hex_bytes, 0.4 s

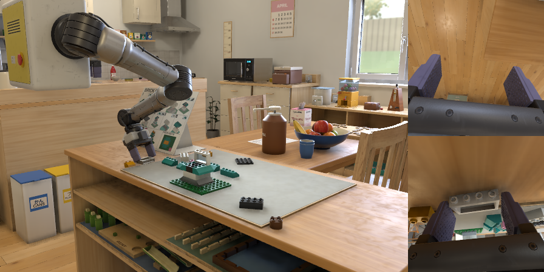R -243 389 1516, 37 88 -31, 64 0 77, 69. L -548 80 1932, 0 100 0, 62 0 -78, 94. Base. Camera 413, 0 20 98, 100 1 0

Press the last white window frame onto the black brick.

7EB7FF7FB800800800781800800800800800800000800800800
